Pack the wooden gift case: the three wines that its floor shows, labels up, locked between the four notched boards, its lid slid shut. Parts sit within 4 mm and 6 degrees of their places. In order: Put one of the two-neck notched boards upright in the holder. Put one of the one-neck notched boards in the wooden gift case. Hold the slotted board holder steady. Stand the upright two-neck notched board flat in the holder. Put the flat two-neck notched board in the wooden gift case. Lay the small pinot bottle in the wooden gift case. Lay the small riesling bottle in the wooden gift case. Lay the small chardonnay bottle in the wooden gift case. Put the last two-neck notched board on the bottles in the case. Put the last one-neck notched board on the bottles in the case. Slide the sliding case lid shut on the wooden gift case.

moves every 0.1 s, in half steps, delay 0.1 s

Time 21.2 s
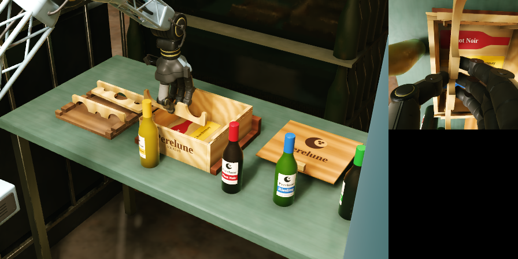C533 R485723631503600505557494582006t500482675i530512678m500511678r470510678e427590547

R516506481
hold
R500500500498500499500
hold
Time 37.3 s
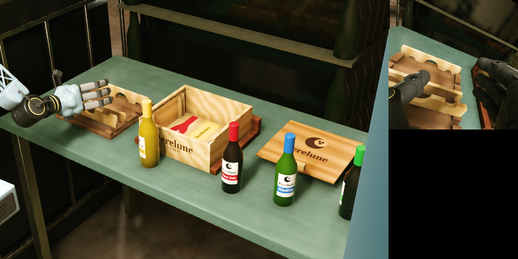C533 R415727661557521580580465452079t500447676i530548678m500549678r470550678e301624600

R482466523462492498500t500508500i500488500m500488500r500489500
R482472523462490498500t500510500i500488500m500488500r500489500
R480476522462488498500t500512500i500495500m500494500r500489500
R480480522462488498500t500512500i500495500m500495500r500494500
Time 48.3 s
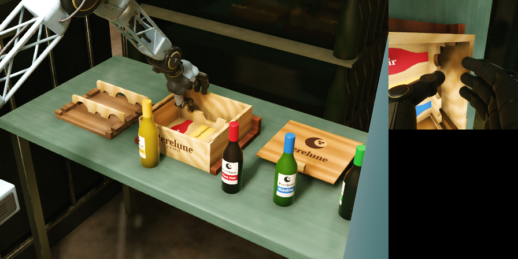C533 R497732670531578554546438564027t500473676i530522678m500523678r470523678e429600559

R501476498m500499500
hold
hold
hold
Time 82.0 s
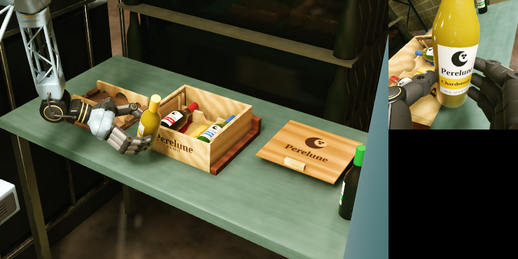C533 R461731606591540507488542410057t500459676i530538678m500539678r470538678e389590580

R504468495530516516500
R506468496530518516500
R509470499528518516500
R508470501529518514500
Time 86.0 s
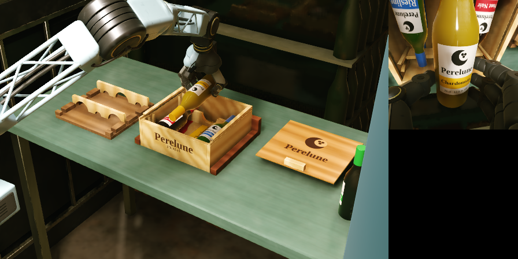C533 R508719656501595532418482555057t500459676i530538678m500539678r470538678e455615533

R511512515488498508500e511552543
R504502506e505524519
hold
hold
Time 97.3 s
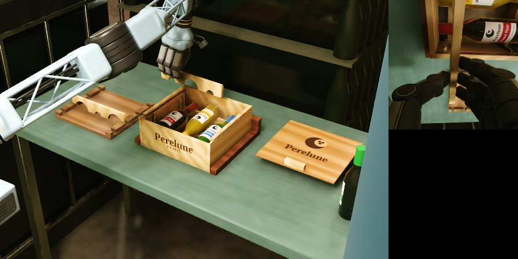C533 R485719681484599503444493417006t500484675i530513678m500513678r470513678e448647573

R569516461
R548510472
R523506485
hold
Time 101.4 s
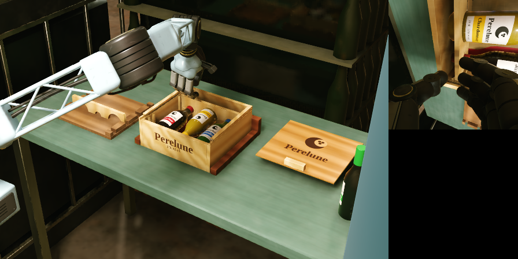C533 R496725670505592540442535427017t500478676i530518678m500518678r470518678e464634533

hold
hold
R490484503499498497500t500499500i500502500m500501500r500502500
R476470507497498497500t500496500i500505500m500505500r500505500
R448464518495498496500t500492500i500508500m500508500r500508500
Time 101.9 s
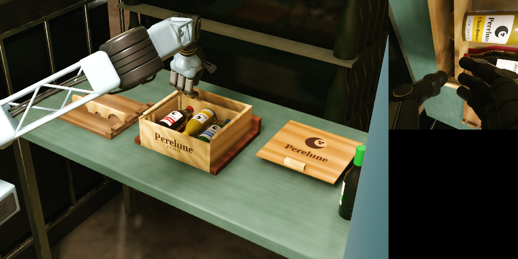C533 R496724670505592540442535426017t500478676i530519678m500519678r470519678e464633533

R423472525493498497500t500492500i500508500m500509500r500508500
R409486528489496500500i500506500
R401502527488496502500m500503500
R402514525488498504500
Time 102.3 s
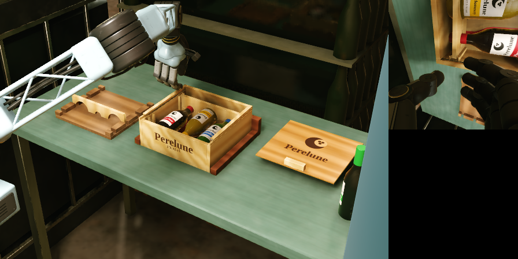C533 R481718675506594535445532423033t500471676i530527678m500527678r470527678e458625539

R402522524487500506500
R403526522486498507500
R404528520486498509500
R405530518487498510500
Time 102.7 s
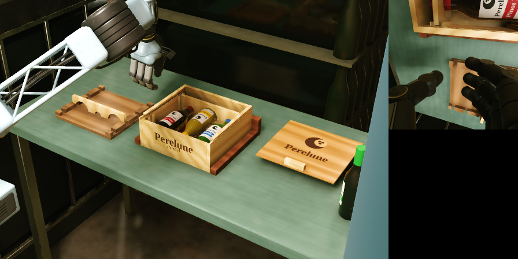C533 R460723680502597526445523420035t500470676i530528678m500528678r470528678e453624550

R403532515487498510500
R404534514486498509500
R404536514485498511500
R405538512487500512500
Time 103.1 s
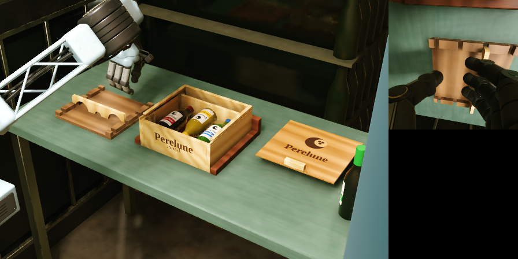C533 R441729683496598518444513418035t500470676i530528678m500528678r470528678e448627561

R406538508487500512500
R410536505487498510500
R416534505487498510500
R435526502491498507500
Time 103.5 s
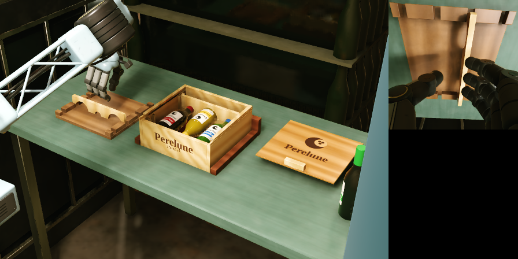C533 R418738685487599506445498417035t500470676i530528678m500528678r470528678e444632571

R454518501493500506500
R476508501
R494504500499500502500
hold
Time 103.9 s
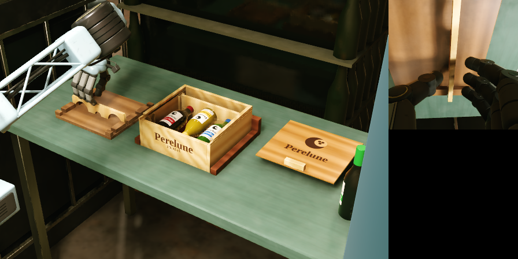C533 R407742685483599501445491417035t500470676i530528678m500528678r470528678e441635577

hold
R500512500t500502500i500498500m500499500r500497500
R499526502t500506500i500495500m500495500r500494500
R499536502
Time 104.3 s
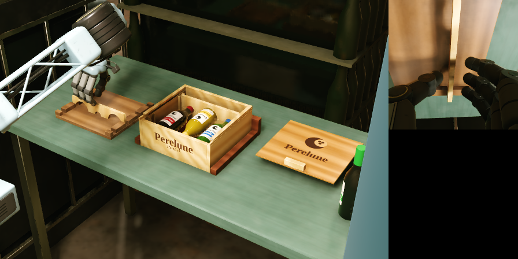C533 R407743685483599501445491417035t500470676i530528678m500528678r470527678e441636577

R500536500t500506500i500495500m500495500r500494500
R500528500t500506500i500495500m500495500r500494500
R500520500t500506500i500495500m500495500r500494500
Rt500506500i500495500m500495500r500494500
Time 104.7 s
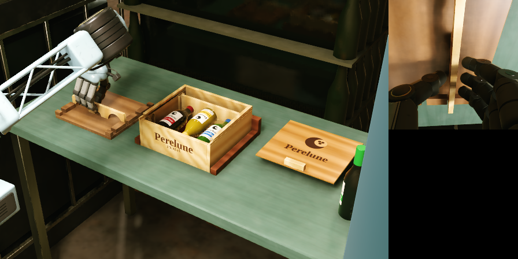C533 R407750685483599501445491417023t500477676i530522678m500522678r470520679e442640578

Rt500506500i500495500m500495500r500494500
R501500498t500506500i500495500m500495500r500494500
Rt500506500i500495500m500495500r500494499
Rt500500499i500495500m500495500r500499499
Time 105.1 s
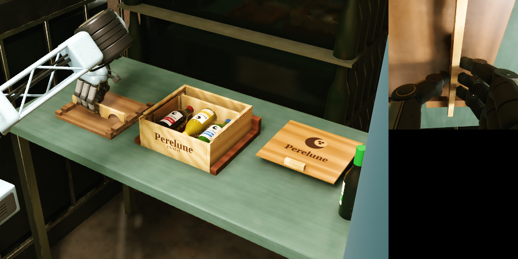C533 R407752685483599501445491417011t500483676i530516678m500516678r470514679e442641578

Rt500502499i500499500m500499500r500497499
Rt500508497i500497499m500498499r500494498
Rt500514494i500495497m500496498r500492497
Rt500518492i500492496m500493497r500490496
R500498500t500517493
R500484500
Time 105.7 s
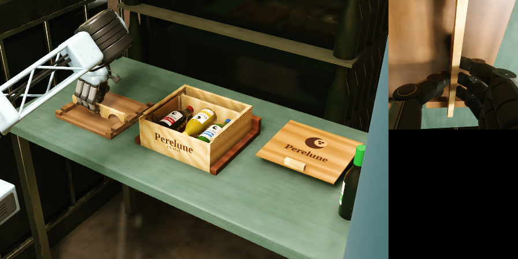C533 R407752685483599501446491417007t500484676i530514678m500514678r470513679e442641578

R498466499
R498446499r500490496
R503432499
R519420495
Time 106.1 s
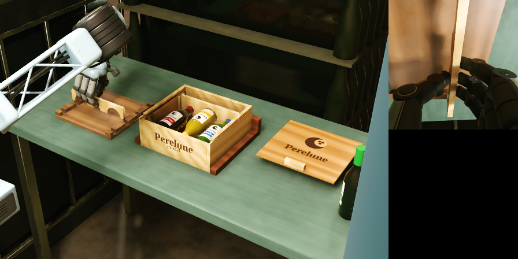C533 R407743685483599501446491417006t500485676i530514678m500514678r470513679e442637577

R539416490
R560422479
R570436465
R577448453
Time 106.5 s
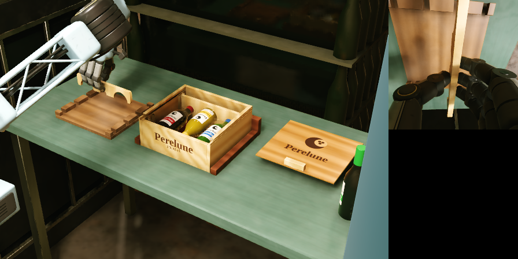C533 R417727682483599501445492417006t500485676i530514678m500514678r470513679e443629571

R575456446
R576464438
R574474433
R575482431
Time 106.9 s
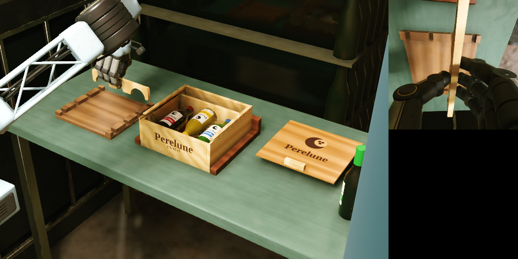C533 R433718669483599501445492417006t500485676i530514678m500514678r470513679e449623557

R574488428
R574494428
R576498429
R577504430
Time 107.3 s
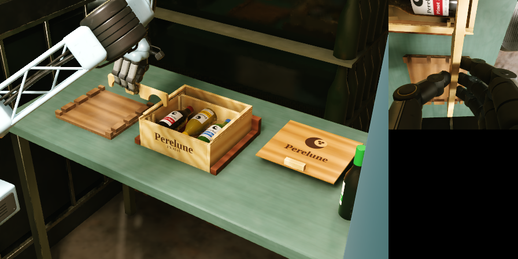C533 R449715654483599501446492417006t500485676i530514678m500514678r470513679e454620542

R579508432
R582512436
R581516442
R583520449498500499500
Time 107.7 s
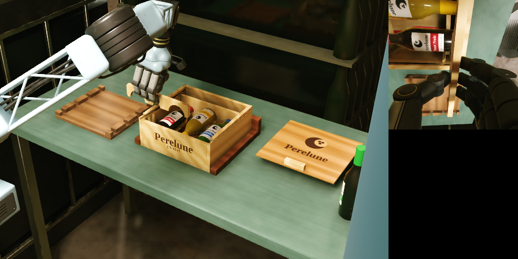C533 R467717640483598501445492417006t500485676i530514678m500514678r470513679e459620529

R580520456
R564516469
R544512481
R521506491
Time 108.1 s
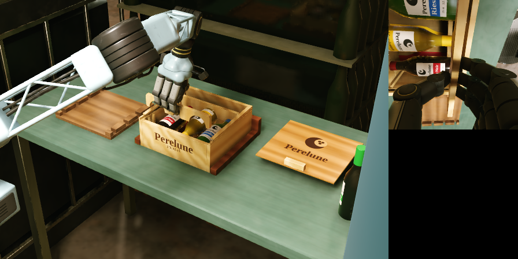C533 R482721632483598501446491417006t500485676i530514678m500514678r470513679e463624523

R506502496
hold
hold
R499500502
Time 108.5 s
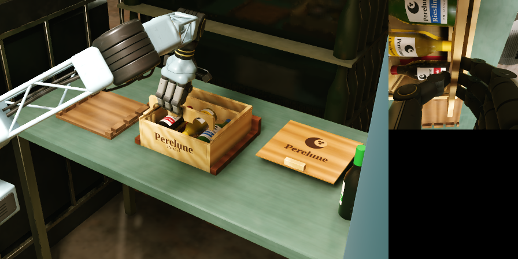C533 R484722631483599501446491417006t500485676i530514678m500514678r470513679e463625522

hold
R499500502
R499500502
hold
hold
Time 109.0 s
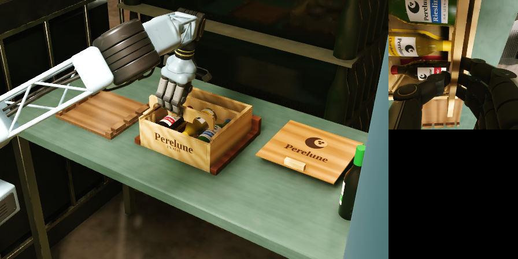C533 R484722631483599501446491417006t500485676i530514678m500514678r470513679e463625522

hold
R498516499500496500500t500513495i500493498r500491497
R498534499498494499500t500512495r500492497
R500550500495496502500t500511496i500494498m500495498
R501554503492498503500r500493498
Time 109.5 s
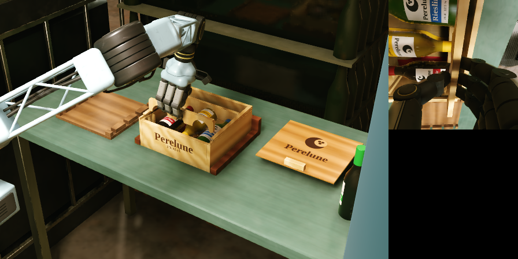C533 R483726631483599500447491415007t500484676i530515678m500514678r470513679e464627523

R499548502488498508500t500510496
R499534504483498510500i500494498r500494498
R501524503482498512500
R501518503483496510500m500495498
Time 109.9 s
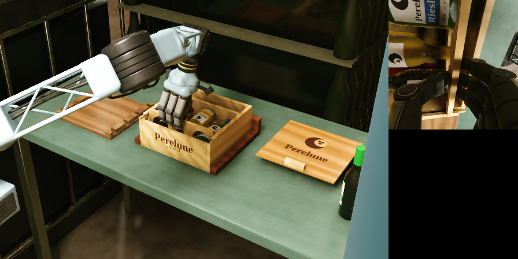C533 R484735631478597493449482416007t500484676i530515678m500514678r470513679e466635531

R499516502486496509500t500509497
R499514502486498507500
R498512499488498508500
R498512499489498506500
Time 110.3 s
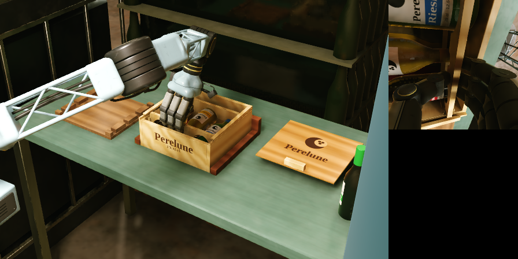C533 R484739632471594480453468418007t500484676i530515679m500514678r470513679e465643540

R498512499491498507500
R498512499491498507500
hold
hold
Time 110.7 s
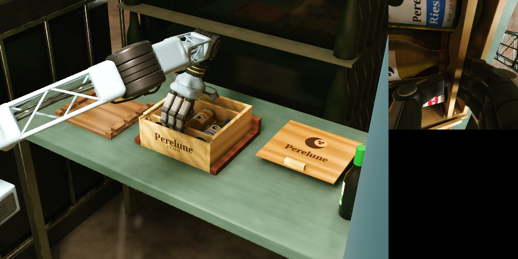C533 R484741632466591474456461419007t500485676i530516679m500515678r470514679e465648546

hold
R497504497t500506498i500494498m500495498r500494498
R499506497t500502499i500498499m500498499r500498499
R498504499t500499500i500501500m500501500r500501500
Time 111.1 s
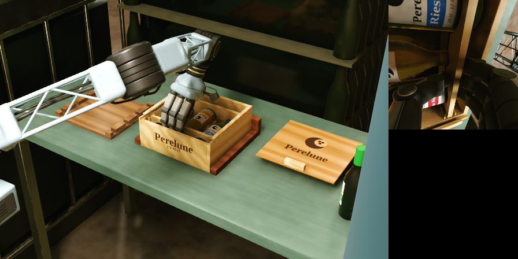C533 R484741632466590473456460420007t500485676i530516679m500515678r470514679e464648546

R498500499
R498494499t500499500i500501500m500501500r500501500
R500486500t500498501i500501500m500501500
R499470502t500497500i500503499m500503499r500503499
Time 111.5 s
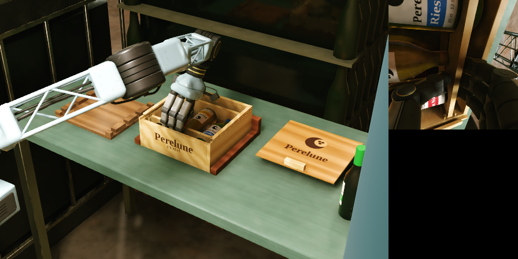C533 R484741632466590473456459420011t500484675i530518679m500517679r470516680e464648547

R501454503t500492500i500506499m500506499r500507499
R511432504501500498500t500489500i500508499m500509500r500510499
R524418505501500496500t500488500i500509500m500510500r500511499
R548424498507498492500t500488500i500510500m500511500r500511499
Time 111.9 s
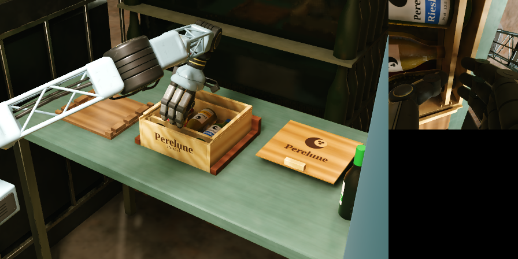C533 R485732632466590473456460420022t500477676i530523678m500522678r470521679e463644547

R572440486512498485500t500491500m500508500r500509500
R588456473513498484500
R592470468516496483500
R595486467516496483500r500501500
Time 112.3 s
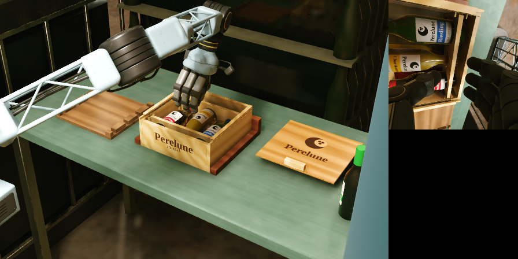C533 R500718630475595480454470416044t500466676i530532678m500533678r470532678e462637543

R595498462516498483500
R594508460516498483500
R592516459515498484500
R591524456517500485500
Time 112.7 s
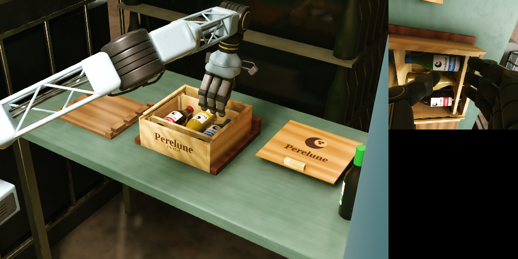C533 R520717623487599490453485413045t500465676i530533678m500533678r470533678e465636533

R589530456517500485500
R588534453514502486500
R585538454514502486500
R582544455514504486500
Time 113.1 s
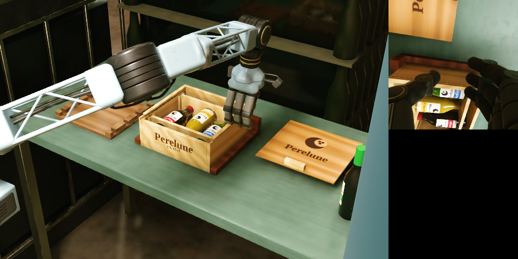C533 R540723613497600501452500412046t500465676i530533678m500533678r470533678e469640523

R579546452516504487500
R579548452515506489500
R579548452515506489500
R576546455515508489500
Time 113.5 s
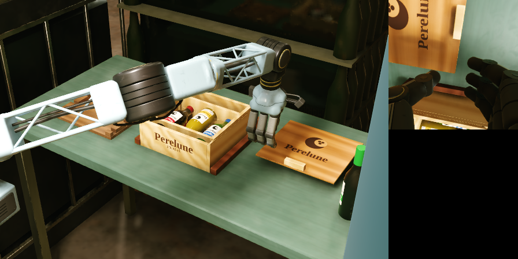C533 R558733603505599512450513414046t500465676i530533678m500533678r470533678e473647514

R570542455515508489500
R555534464513508490500
R539522472510506491500
R518510488507504494500
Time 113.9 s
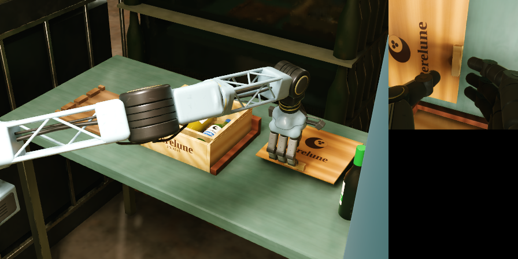C533 R573741594513597521447525419046t500465676i530533678m500533678r470533678e475655507

hold
hold
hold
R502512501t500502500i500498500m500498500r500498500
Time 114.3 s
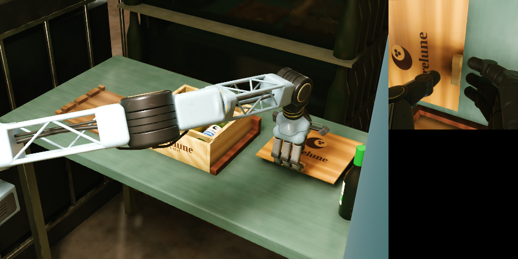C533 R575743593516596524446529421046t500465676i530533678m500533678r470533678e475656504

R503524503t500505500i500494500m500495500r500495500
R503534503r500495500
R500536500t500505500i500494500m500495500r500495500
R498530499t500505500i500494500m500495500r500495500
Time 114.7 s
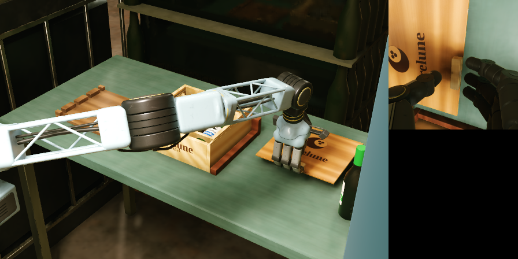C533 R576747593516596524446529421039t500468676i530528678m500529678r470530678e476659505

R500520500t500505500i500494500m500495500r500495500
R500508500t500505500i500494500m500495500r500495500
Rt500505500i500494500m500495500r500495500
Rt500505500i500494500m500495500r500495500
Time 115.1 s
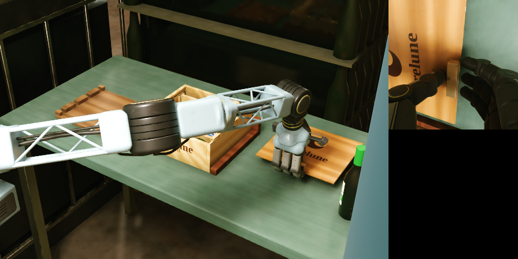C533 R576752593516596524446529421028t500473676i530522678m500524678r470524678e476661505

Rt500505500i500494500m500495500r500495500
Rt500505500i500500499m500495500r500495500
Rt500499500m500495500r500495500
Rt500499500m500498500r500499500
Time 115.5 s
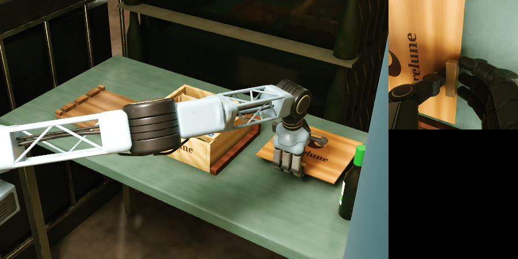C533 R576752593516596524446529421018t500477676i530518679m500519678r470519678e476661505

Rt500508497i500493498m500496498r500496498
Rt500518493i500489497m500493497r500493497
R500496500t500524490i500487496m500490496r500490496
R498476499t500522491
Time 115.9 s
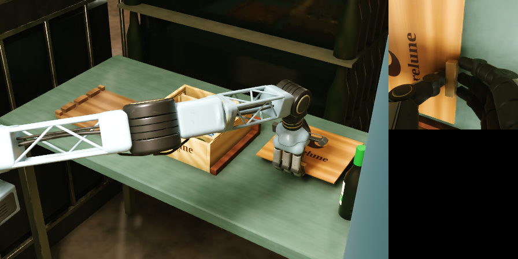C533 R576752593516596524446528421016t500478676i530516677m500517678r470517678e476661505

R494452500t500521491r500490496
R477428493
R457414485
R435414480
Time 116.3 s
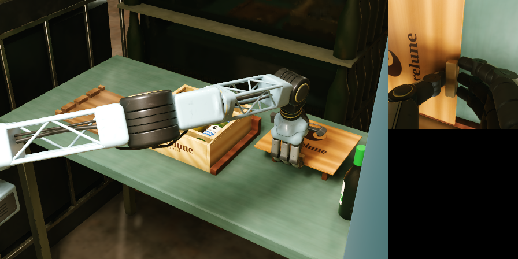C533 R573741592516596523446528421015t500479676i530516677m500517678r470517678e475655503

R418424478
R406438478
R399450477
R394460479502498501500
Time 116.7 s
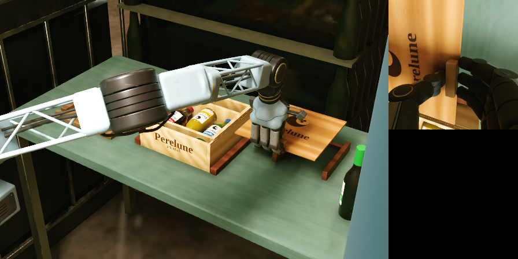C533 R555726587517596523446529421015t500479676i530516677m500517678r470517678e469636488

R392470481
R388478479
R386484478500500500500
R386490478
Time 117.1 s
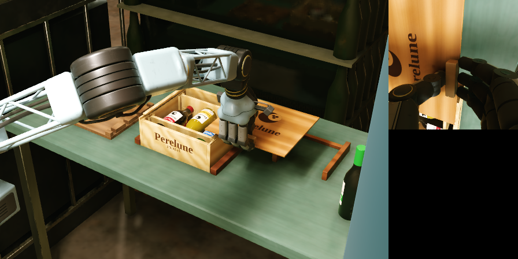C533 R532720583517596524447529420015t500479676i530516677m500517678r470517678e460619476

R387496481
R388500479499498502500
R388502479
R385506480
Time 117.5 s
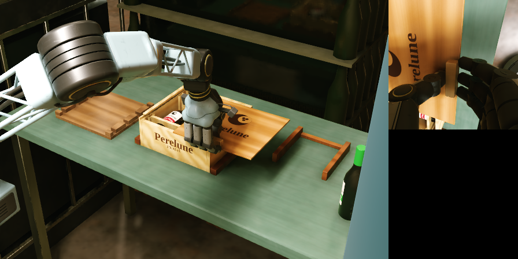C533 R508719578518596523447528420015t500479676i530516677m500517678r470517678e449605469

R387510481
R387512481500500500500e452454492
R387512481e451454498
R388514479
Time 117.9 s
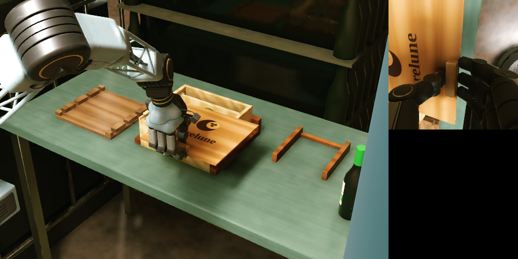C533 R484722574518596522447528420015t500479676i530516677m500517678r470517678e438594467

R390516480
R393520481500500500500
R400518482
R420514485499500502500
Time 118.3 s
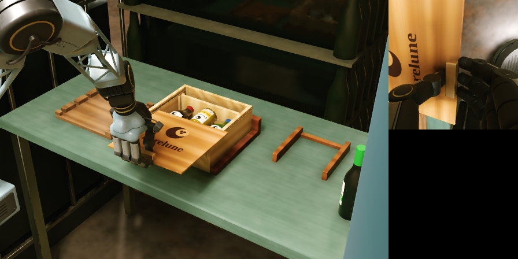C533 R460725570518596522447528420015t500479676i530516677m500517678r470517678e426582471

R444510489
R473506493
hold
hold
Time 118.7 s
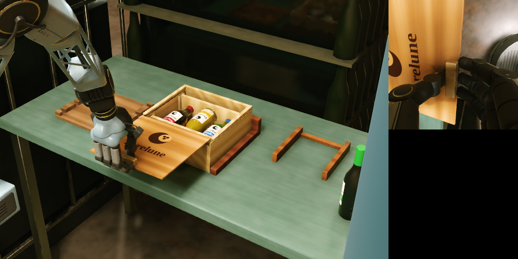C533 R450727567518596521447527420015t500479676i530516677m500517678r470517678e420577475

hold
hold
hold
R500496500
hold
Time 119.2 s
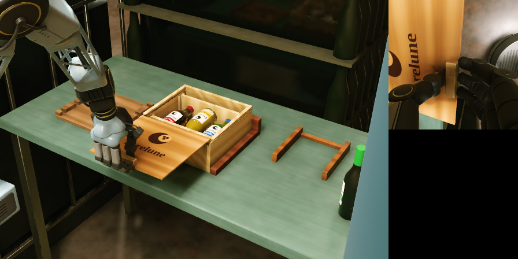C533 R450727567517596521447527420015t500479676i530516677m500517678r470517678e420577474

R502498501501500496500
R502498501
hold
R499500497
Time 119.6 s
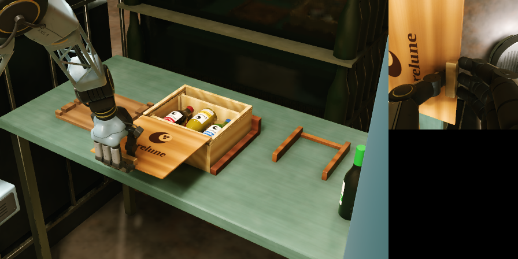C533 R451727568518596521447527420015t500479676i530516677m500517678r470517678e420576475

R497510497503500499500
R493520497503500497500
R492520499503502497500
R493514502503502497500
